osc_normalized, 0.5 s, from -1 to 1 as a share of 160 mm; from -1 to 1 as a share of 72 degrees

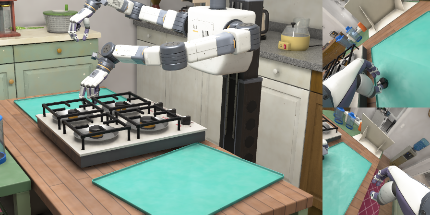R 529 -398 264, 0 0 -100, 100 0 0, 21, tips 15 28 124, 24 65 125, 6 65 125, -10 41 65, -21 39 60. L 619 -88 52, 0 0 -100, -98 -20 0, 28, tips 15 -25 125, 24 -68 126, 7 -68 126, -10 -41 66, -22 -39 59. Base. Camera 1366 1689 628, -50 -81 -30, -85 52 1

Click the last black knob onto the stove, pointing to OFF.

[0.000, 0.000, 0.000, 0.000, 0.000, 0.000, 0.56, 0.000, 0.000, 0.000, 0.000, 0.000, 0.000, 0.000, 0.000, 0.000, 0.000, 0.000, 0.000, 0.000, 0.000, 0.000, 0.002, 0.001, -0.126, 0.000, 0.000, 0.000, 0.84, 0.001, -0.049, 0.000, 0.000, 0.059, 0.001, 0.000, 0.060, 0.001, 0.000, 0.000, 0.000, 0.000, 0.000, 0.000, 0.000, 0.000, 0.000]
